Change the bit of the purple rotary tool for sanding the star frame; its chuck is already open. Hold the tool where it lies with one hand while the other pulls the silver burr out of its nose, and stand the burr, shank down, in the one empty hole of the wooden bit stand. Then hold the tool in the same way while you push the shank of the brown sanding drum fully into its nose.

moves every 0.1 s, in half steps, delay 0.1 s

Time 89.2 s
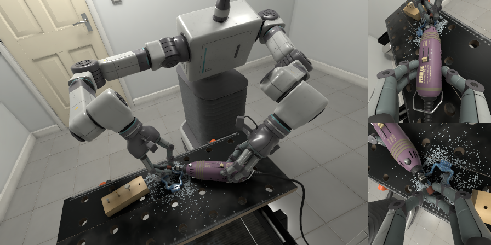C539 R468610334542590489432523430000t500490645i512512647m488501644e394564421 L512608325428568484519540590043t500531645i512472647m488470647e591589422

R495488504t500498499i500501499m500503500 Lt500501500i500498500m500498500
R493484505t500497499i500501499m500504500 L502496505t500502500i500498500m500498500
R490472506t500492499i500506499m500513501 L508486506t500507500i500491500m500493500
R485460508t500487501i500512500m500519502 L515472506t500512500i500486500m500488500
R476444512t500486501i500514500m500521502 L520456506t500510500i500488500m500490500
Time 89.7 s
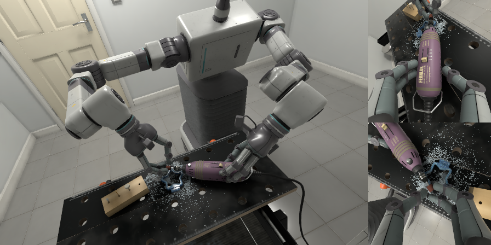C539 R467607335542590489432523430008t500486645i512516646m488506644e393565422 L512607326428568485519540589051t500535645i512468647m488466647e591589422

R468432519502500501500t500490501i500509501 L525446508i500493500
R463426524i500503500m500508501 L529436510
R461428527 L533430510
R461434527t500499500 L536426509
R467440526 L536426509
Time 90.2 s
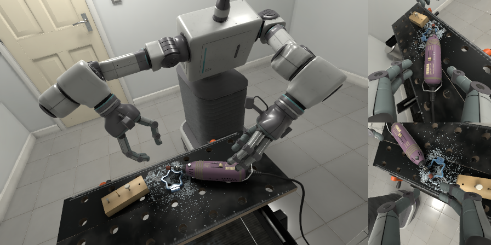C539 R458591339542590490432523430038t500472646i512528647m488527646e392567425 L518594327428568484519541589071t500544645i512456647m488456647e595585421

R474454520m500501500 L533432510
R484466514 L529440510
R491480509 L523452507
L517464506
L511482505
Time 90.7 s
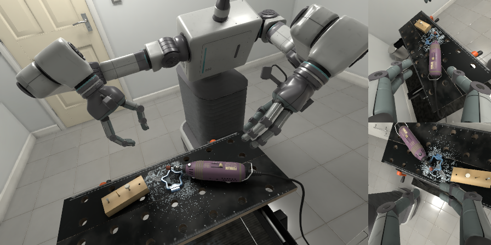C539 R452581343542590490432523430039t500471646i512527647m488528646e391568426 L525578329428568484519541589071t500545645i512456647m488456647e599578421

L504490505
hold
hold
hold
hold
